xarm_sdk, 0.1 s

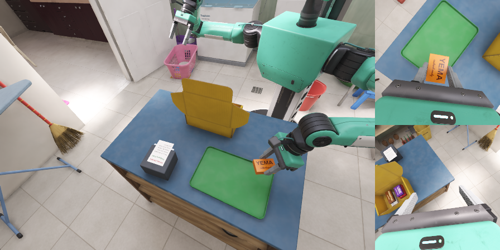R 471 -430 1112, 61 0 -79, -1 -100 0, 110. L 635 259 921, 34 -26 -90, -62 -78 -1, 49. Base. Camera 969 343 1508, -33 -55 -77, -77 62 -12
right.set_servo_cartesian([471.2, -430.2, 1112.3, -180.0, -37.6, -0.4])
right.set_gripper_position(850)
left.set_servo_cartesian([634.6, 258.7, 920.9, -179.4, -25.4, -38.8])
left.set_gripper_position(379)
base.move(0.0, 0.0, 0.0)

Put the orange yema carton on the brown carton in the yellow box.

right.set_servo_cartesian([470.8, -430.4, 1112.2, -179.9, -37.6, -0.4])
left.set_servo_cartesian([592.6, 232.9, 935.2, -180.1, -25.3, -31.4])
left.set_gripper_position(351)
base.move(0.0, -0.1, 0.0)
